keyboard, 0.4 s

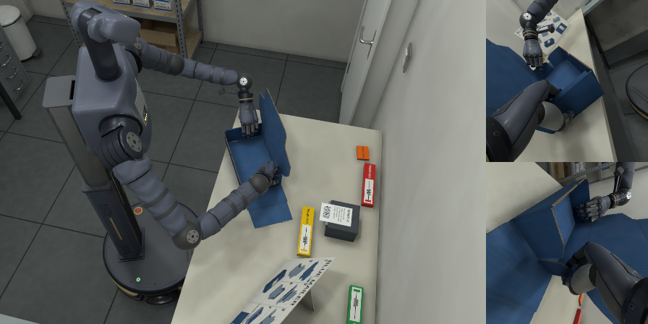R 138 1384 916, 59 79 16, -27 0 96, 0, tips 12 38 122, 16 55 123, 6 45 63, -10 42 56, -22 41 51. L 20 1403 1169, 2 99 -16, -13 16 98, 3, tips 15 -39 122, 19 -58 124, 5 -57 122, -12 -56 120, -27 -58 108. Base. Camera 1437, 1 81 59, 100 -1 0

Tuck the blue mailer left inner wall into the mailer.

R> a8 r16 w7 z14 thumb 3 -10 3 index -1 9 2 middle 0 -1 7 ring 0 -2 7 little 0 -2 5 L> f2 i5 j1 x3 thumb 1 -3 -1 index -1 3 -1 middle 0 2 0
